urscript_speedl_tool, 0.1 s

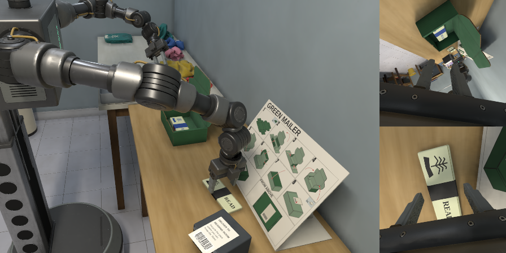R 144 685 747, -6 99 13, 89 0 45, 77. L -111 500 1376, 33 57 -75, 79 -60 -10, 32. Base. Camera 1529, 2 52 85, 100 -5 0

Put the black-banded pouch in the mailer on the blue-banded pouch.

speedl(in_tool([-0.020, -0.006, 0.077, -0.01, -0.01, 0.08]), a=5) # right
rq_move(76) # right
speedl(in_tool([0.000, 0.000, 0.000, 0.00, 0.00, 0.00]), a=5) # left
rq_move(181) # left
set_base([0.000, 0.000, 0.00])
